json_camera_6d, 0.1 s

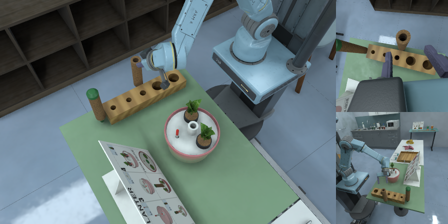R -98 -171 1006, -60 -1 80, 58 -69 42, 64. Camera 1011, 2 -51 -86
{"arm": {"position": [-0.098, -0.171, 1.006], "rotation": [-0.553, -0.719, -0.420, 0.583, -0.695, 0.421], "gripper": 0.064}}

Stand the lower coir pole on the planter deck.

{"arm": {"position": [-0.100, -0.171, 1.026], "rotation": [-0.554, -0.723, -0.412, 0.591, -0.690, 0.417], "gripper": 0.064}}
